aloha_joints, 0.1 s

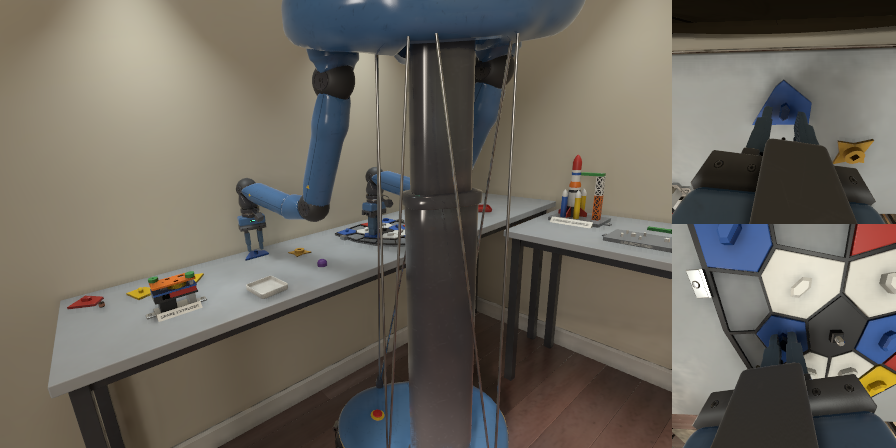R joints -36 15 86 3 -99 -2, 443 64 28, 0 7 -100, 62 -79 -6, 12. L joints 47 12 92 0 -104 -29, 369 530 36, 1 0 -100, 31 -95 0, 34. Torso joints 700. Base. Camera -919 304 445, 96 -6 -26, -9 -99 -8
[0.825, 0.208, 1.608, 0.001, -1.813, -0.510, 0.36, -0.625, 0.268, 1.498, 0.060, -1.724, -0.029, 0.12, 0.700, 0.000, 0.000, 0.000]

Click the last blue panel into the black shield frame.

[0.820, 0.215, 1.594, -0.002, -1.809, -0.505, 0.36, -0.614, 0.263, 1.447, 0.076, -1.669, -0.043, 0.00, 0.698, 0.000, 0.000, 0.000]
